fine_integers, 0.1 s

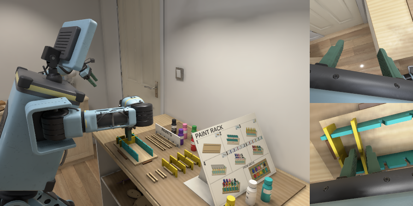R 456 -11 65, 0 0 -100, 1 -100 0, 20. L 414 396 339, 57 0 -82, -41 -86 -29, 70. Base. Camera -34 -1067 651, 52 80 -30, 84 -55 -1
45631,-1060,6463,-31404,-122,-12,2030,41417,39556,33874,-27545,7441,-8670,7015,0,0,0

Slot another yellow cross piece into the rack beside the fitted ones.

45607,-1199,8863,-31409,-123,-18,2030,41403,39575,33856,-27544,7441,-8672,7014,-4,-8,0
